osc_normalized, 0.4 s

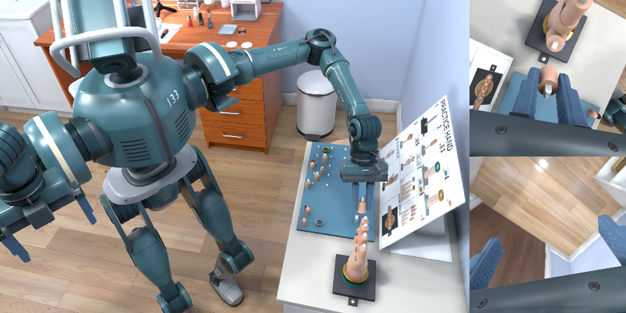R 306 -282 490, 0 0 -100, 0 100 0, 110. L 466 366 188, 34 -28 -90, -63 -78 1, 21. Base. Camera 837 -217 1036, -61 36 -70, 59 80 -10

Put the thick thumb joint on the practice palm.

[0.000, 0.000, 0.000, 0.000, 0.000, 0.000, -1.00, 0.114, -0.053, 0.043, -0.066, -0.075, -0.276, 0.73, 0.000, 0.000, 0.000]
